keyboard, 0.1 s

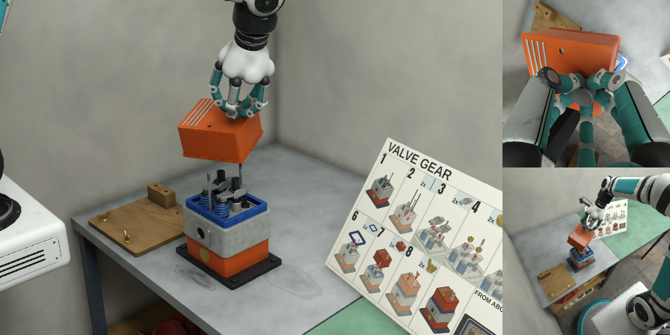R -33 401 1146, -18 93 33, 29 37 -88, 21, tips 0 -18 146, 15 -5 146, 10 15 145, -12 16 146, -20 -6 146. Base. Camera 755, -1 42 91, 100 1 0

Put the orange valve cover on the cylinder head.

> f4 s6 k1 e6 j3 x15
